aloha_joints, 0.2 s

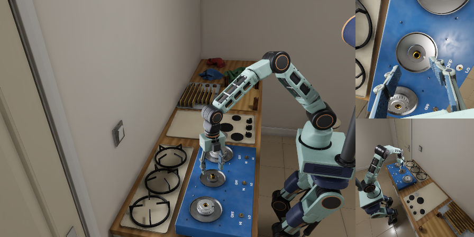R joints -10 37 29 89 -19 59 -80, 492 276 1001, -1 1 -100, -83 -56 1, 70. Torso joints 389. Base. Camera 339 1294 1886, 24 -82 -51, -97 -25 -5
[-0.178, 0.644, 0.511, 1.560, -0.333, 1.034, -1.393, 0.51, 0.389, 0.000, 0.000, 0.000]

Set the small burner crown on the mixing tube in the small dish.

[-0.071, 0.586, 0.517, 1.662, -0.326, 0.989, -1.489, 0.51, 0.389, 0.000, 0.000, 0.000]
